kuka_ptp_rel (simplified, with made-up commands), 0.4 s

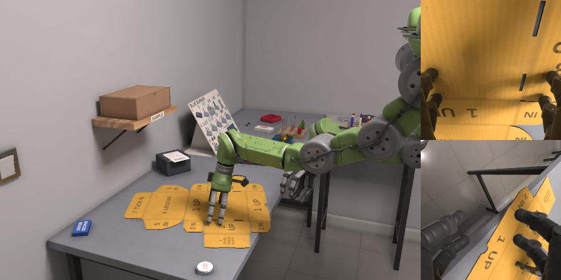R joints -7 -34 42 98 62 -101 -23, 414 -29 926, 27 55 -79, 35 71 61, 60, tips 18 -38 147, 18 37 146, -18 37 146, -18 -37 146. L joints -14 29 22 41 23 -98 -25, 657 86 879, 20 7 -98, -36 93 0, 126, tips 19 75 146, 18 -74 147, -18 -74 147, -18 74 147. Torso joints 792. Base. Camera 193 1173 1525, 38 -87 -31, -92 -40 -2

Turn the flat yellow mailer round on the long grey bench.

R: PTP_REL {A1 0.02, A2 0.27, A3 0.02, A4 -0.29, A5 0.06, A6 -0.11, A7 0.08}
R: GRIP(59.7)
L: PTP_REL {A1 0.44, A2 1.37, A3 -0.72, A4 -1.77, A5 2.32, A6 -0.89, A7 -2.87}
L: GRIP(120.6)
L: SET_thumb({thumb_x -0.5, thumb_y 0.1, thumb_z 1.4})
